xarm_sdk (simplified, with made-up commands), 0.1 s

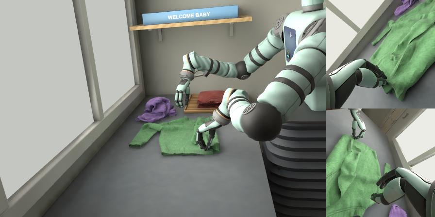R 509 -139 877, 0 0 -100, 50 87 0, 23, tips 13 22 105, 17 57 105, 4 57 105. L 392 139 808, 0 1 -100, -100 0 0, 0, tips 13 -38 105, 19 -46 105, 4 -46 106. Base. Camera 323 1092 1290, 21 -92 -32, -98 -19 -9
right.set_servo_cartesian([508.8, -139.0, 877.4, 179.9, 0.1, 150.1])
right.set_gripper_position(239)
right.move_thumb(13.0, 21.6, 104.7)
right.move_index(17.3, 56.7, 105.0)
right.move_middle(3.7, 57.0, 105.3)
left.set_servo_cartesian([392.4, 139.5, 807.7, -179.9, 0.5, -89.9])
left.set_gripper_position(0)
left.move_thumb(12.6, -37.8, 104.7)
left.move_index(19.3, -46.3, 105.0)
left.move_middle(3.6, -45.7, 105.7)
base.move(0.0, 0.0, 0.0)

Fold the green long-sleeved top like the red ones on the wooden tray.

right.set_servo_cartesian([508.8, -138.9, 877.4, 180.0, 0.1, 150.1])
right.set_gripper_position(241)
right.move_thumb(12.7, 22.0, 104.5)
right.move_middle(3.3, 57.8, 105.4)
left.set_servo_cartesian([395.2, 138.3, 804.3, -179.9, 0.5, -89.9])
left.set_gripper_position(5)
left.move_thumb(15.4, -58.7, 95.1)
left.move_index(17.0, -34.0, 99.3)
left.move_middle(4.1, -38.2, 102.5)
base.move(0.0, -0.3, 0.0)
